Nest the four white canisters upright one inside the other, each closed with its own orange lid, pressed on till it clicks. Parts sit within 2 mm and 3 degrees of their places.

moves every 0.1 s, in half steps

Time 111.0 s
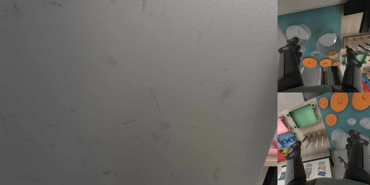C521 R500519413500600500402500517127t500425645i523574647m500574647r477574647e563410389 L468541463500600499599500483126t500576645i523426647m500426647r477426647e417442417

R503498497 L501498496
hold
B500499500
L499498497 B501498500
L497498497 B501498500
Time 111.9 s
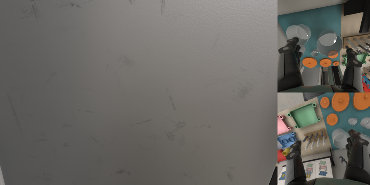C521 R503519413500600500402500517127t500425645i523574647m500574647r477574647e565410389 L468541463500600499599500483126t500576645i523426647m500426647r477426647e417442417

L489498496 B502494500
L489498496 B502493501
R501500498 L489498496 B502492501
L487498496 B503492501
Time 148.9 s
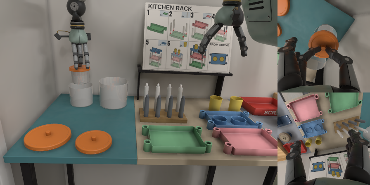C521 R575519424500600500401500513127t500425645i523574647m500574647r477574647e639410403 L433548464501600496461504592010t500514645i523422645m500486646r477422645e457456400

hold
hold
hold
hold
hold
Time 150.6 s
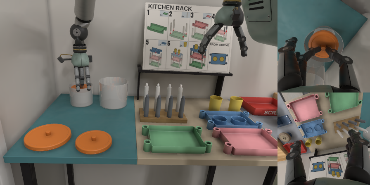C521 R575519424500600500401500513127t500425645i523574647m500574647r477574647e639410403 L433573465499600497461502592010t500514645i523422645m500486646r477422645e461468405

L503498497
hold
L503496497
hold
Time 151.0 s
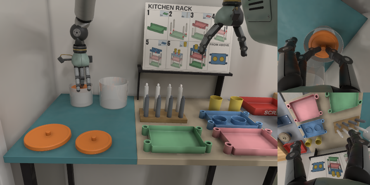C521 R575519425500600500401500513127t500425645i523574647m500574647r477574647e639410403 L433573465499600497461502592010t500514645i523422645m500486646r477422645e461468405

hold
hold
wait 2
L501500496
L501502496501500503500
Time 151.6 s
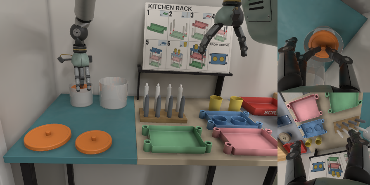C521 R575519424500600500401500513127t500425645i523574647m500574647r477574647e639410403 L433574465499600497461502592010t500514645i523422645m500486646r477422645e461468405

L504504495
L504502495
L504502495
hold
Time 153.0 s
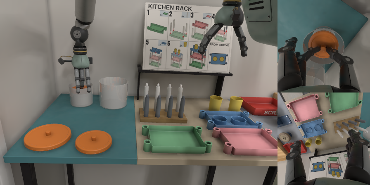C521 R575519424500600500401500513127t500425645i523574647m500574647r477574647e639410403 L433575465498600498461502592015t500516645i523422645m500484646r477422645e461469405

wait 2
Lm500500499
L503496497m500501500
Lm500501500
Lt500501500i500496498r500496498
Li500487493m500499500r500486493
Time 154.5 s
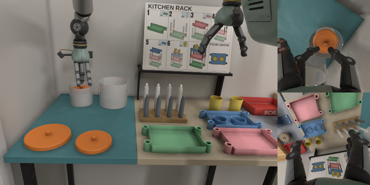C521 R575520425500600500401500513127t500425645i523574647m500574647r477574647e639410403 L434567462498600498461501592022t500520645i523401632m500481646r477398630e455463398

L534484410i500496496
L541500397499500497500i500496496r500499499
L542508398
L543514396
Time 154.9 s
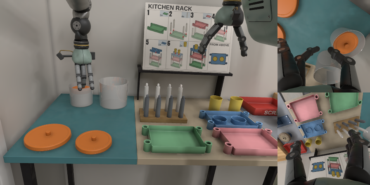C521 R575519424500600500401500513127t500425645i523574647m500574647r477574647e639410403 L442566442499600498460502592022t500520645i523400632m500481646r477399630e444462378

L545516397
L542518398499500497500
L542520398
L541522396499500497500r500498498
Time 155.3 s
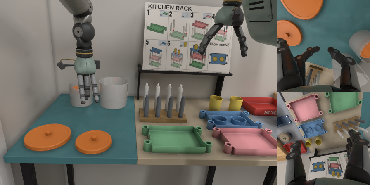C521 R575519424500600500401500513127t500425645i523574647m500574647r477574647e639410403 L452570420500600497460502592022t500520645i523400632m500481646r477399631e439462360

Re497502501 L541524396e493506429
L542526400e496508432
L543528402e500504439
L538530405499500497500e502500446
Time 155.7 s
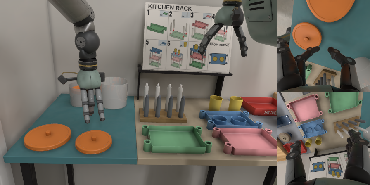C521 R575519424500600500401500513127t500425645i523574647m500574647r477574647e639410403 L460576399500600497460503592022t500520645i523400632m500481646r477399631e438463344

L534530418
L525528439
L516522463
L508516482
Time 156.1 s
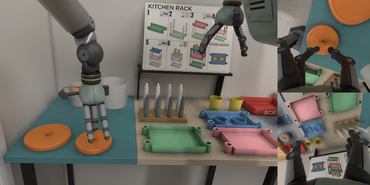C521 R575519424500600500401500513127t500425645i523574647m500574647r477574647e639410404 L466582385501600497460504592022t500520645i523400632m500481646r477399631e438462338

L503508490e498490512
L501502496
hold
hold
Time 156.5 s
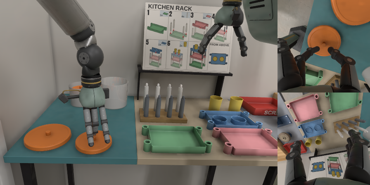C521 R575520425500600500401500513127t500425645i523574647m500574647r477574647e639410404 L466584385502600496460504592022t500520645i523400632m500481646r477399631e438461339

hold
hold
L505510497500502500500t500503500m500497501
L505522497e499498535
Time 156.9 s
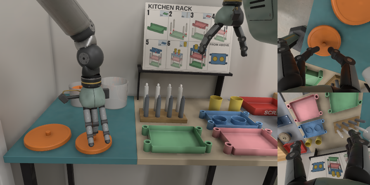C521 R575519424500600500401500513127t500425645i523574647m500574647r477574647e639410404 L466585384502600496461504592023t500521645i523400632m500481646r477399631e438461340

L504526499m500498500e498496541
L503522499m500499500e499498531
L503516499e500502521
L503510497e501502517
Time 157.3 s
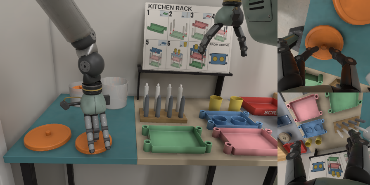C521 R575519425500600500401500513127t500425645i523574647m500574647r477574647e639410404 L467590385502600496461504592027t500523645i523400632m500479647r477399631e438460347

hold
L501500498
hold
hold
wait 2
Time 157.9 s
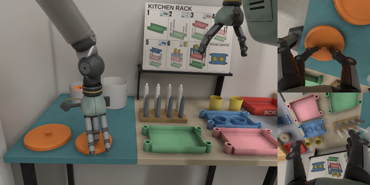C521 R575519424500600500401500513127t500425645i523574647m500574647r477574647e639410404 L467591385501600496461504592027t500523645i523400632m500479647r477399631e438460348

hold
hold
L503500499
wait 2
Lt500498500i500497497m500502500r500498498
Lt500495500m500505500
Lm500505500
Lt500495500m500505500r500498498
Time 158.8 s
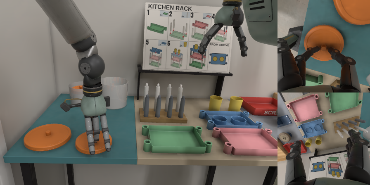C521 R575519424500600500401500513127t500425645i523574647m500574647r477574647e639410404 L467591385501600497461504592020t500520645i523401632m500482647r477399631e438461348

Lt500495500m500505500
Lt500495500m500505500
Lt500495500m500501500
Lt500495500
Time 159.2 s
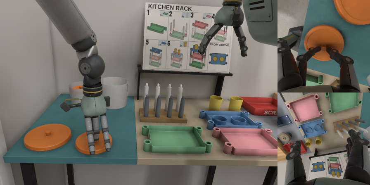C521 R575519424500600500401500513127t500425645i523574647m500574647r477574647e639410404 L467591385501600496461504592013t500515645i523401632m500485647r477400632e438461348

Lt500498499i500497497m500505498
Lt500495498i500499499m500512496r500500499
Lt500492496i500502502m500517493r500503503
Li500505504m500517493r500506505
Lt500491496i500506504r500506505
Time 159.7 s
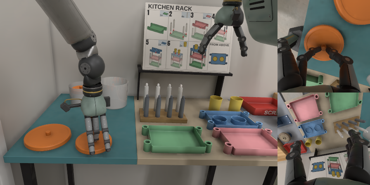C521 R575519424500600500401500513127t500425645i523574647m500574647r477574647e639410404 L467591385502600496461504592010t500514645i523404635m500487647r477404635e438461348

L501498498i500506504r500506504
Li500505504r500505503
Li500507504r500504502
Lr500506504
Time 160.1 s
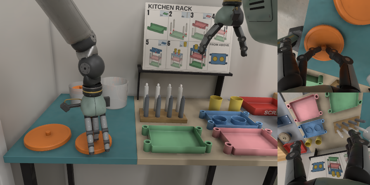C521 R575519424500600500401500513127t500425645i523574647m500574647r477574647e639410404 L467591385502600496461504592010t500514644i523411640m500487647r477411639e438461348

L501494498i500504502r500507504
L500478500i500504502
L498458508i500505502r500503501
L488442532r500503501
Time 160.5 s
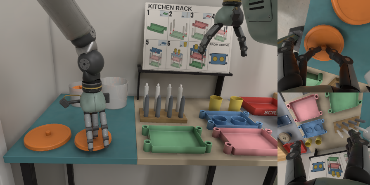C521 R575519425500600500401500513127t500425645i523574647m500574647r477574647e639410404 L466586386502600496461504592010t500514644i523418643m500487647r477418643e438459345

L478436558i500504502r500503501
L470438576i500503501r500504502
L467444586
L466452590
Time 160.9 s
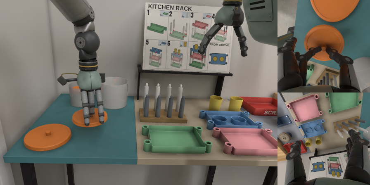C521 R575519424500600500401500513127t500425645i523574647m500574647r477574647e639410404 L460574401502600497461504592010t500514645i523422645m500487647r477421645e438459347

L464458587
L463460591
L464464589
L463468591
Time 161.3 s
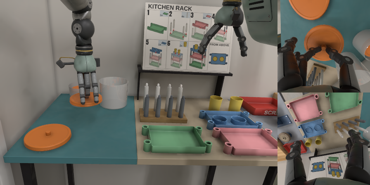C521 R575519424500600500401500513127t500425645i523574647m500574647r477574647e639410404 L451566421502600496461504592010t500514645i523423645m500487647r477422645e439461359

L464472596500500500500
L463478597
L462482595
L462488595e539502602
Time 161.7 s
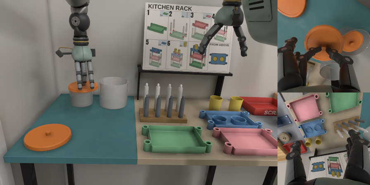C521 R575519425500600500401500513127t500425645i523574647m500574647r477574647e639410404 L443561442502600496461505592010t500514644i523423645m500487647r477422645e444463377

L462494595e552502609
L465498585e558512602
L472510569e564522596
L482514543
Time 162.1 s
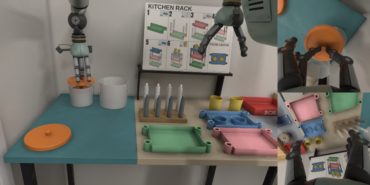C521 R575520425500600500401500513127t500425645i523574647m500574647r477574647e639410403 L435562461502600496461505592010t500514644i523423645m500487647r477422645e455465398

L490514524
L496508507
hold
hold
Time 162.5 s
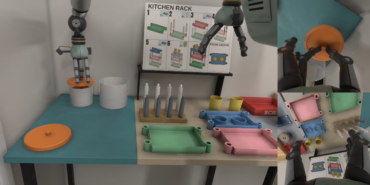C521 R575519424500600500401500513127t500425645i523574647m500574647r477574647e639410403 L433564465502600496461504592010t500514644i523423645m500487647r477422645e460467404

hold
hold
hold
hold
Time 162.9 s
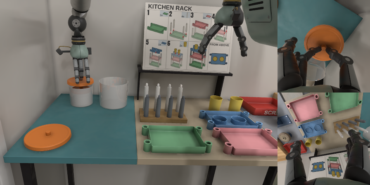C521 R575519425500600500401500513127t500425645i523574647m500574647r477574647e639410403 L433564465501600496461504592010t500514644i523423645m500487647r477422645e460467403

hold
L504496493
hold
hold
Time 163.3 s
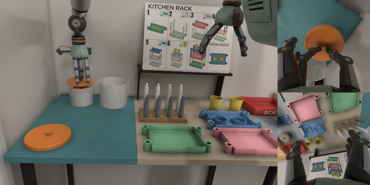C521 R575519424500600500401500513127t500425645i523574647m500574647r477574647e639410403 L433564465501600496461504592010t500514644i523423645m500487647r477422645e459467403

hold
L504510499
L504520499499498502500
L503518497
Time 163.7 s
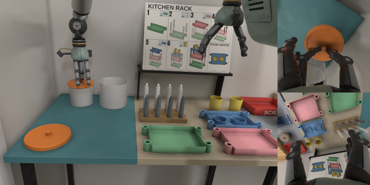C521 R575519424500600500401500513127t500425645i523574647m500574647r477574647e639410403 L433567465501600496461504592010t500514644i523423645m500487647r477422645e461468404

L503512497501500503500
hold
hold
hold
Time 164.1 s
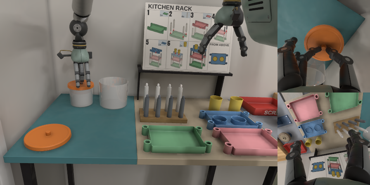C521 R575519424500600500401500513127t500425645i523574647m500574647r477574647e639410403 L433569465500600496461503592010t500514644i523423645m500487647r477422645e460469404

hold
L503500497
L503504497
L503506497
L503508497
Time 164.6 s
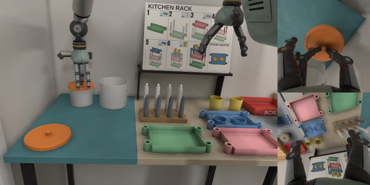C521 R575519424500600500401500513127t500425645i523574647m500574647r477574647e639410403 L433569465500600496461503592010t500514644i523423645m500487647r477422645e461470404

L504510495
L504512495
hold
hold
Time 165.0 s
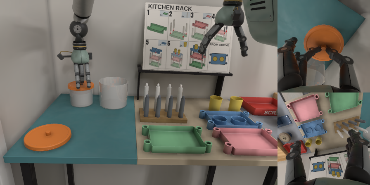C521 R575519424500600500401500513127t500425645i523574647m500574647r477574647e639410403 L433570465500600497461503592010t500514644i523423645m500487646r477422645e461470405

hold
hold
L504490495
L504468495
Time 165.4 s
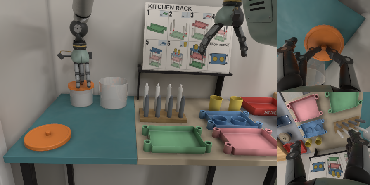C521 R575520425500600500401500513127t500425645i523574647m500574647r477574647e639410403 L433569465500600496461503592010t500515644i523423645m500487646r477422645e461470404

L501438496500496500500
L504410495500490500500
L504394493501486498500e491444495
L504394493501484498500e499436497
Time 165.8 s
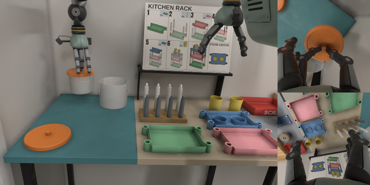C521 R575519424500600500401500513127t500425645i523574647m500574647r477574647e639410403 L433551465501600497454503589010t500515644i523423645m500487646r477422645e457461401

L506402495500484500500e504444501
L514420496498486499500e507452504
L536436499498486499500e504458499
L563450501500484500500e500466494
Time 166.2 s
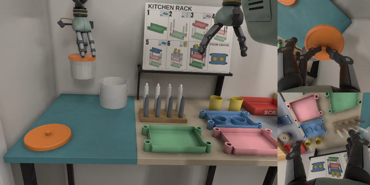C521 R575520425500600500401500513127t500425645i523574647m500574647r477574647e639410403 L438535466502600497444503583010t500515644i523423645m500487646r477422645e456449398

L586464500500482500500e498478493
L599474498500480500500e501486498
L602484501501482498500e508480507
L600494502499484497500e514484515
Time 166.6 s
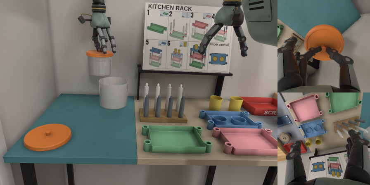C521 R575519424500600500401500513127t500425645i523574647m500574647r477574647e639410403 L459531466502600497433503574010t500515644i523423645m500487646r477422645e455445396

L585502502499488497500e515496519
L567512500501490498500e512502516
L545516497
L524514497
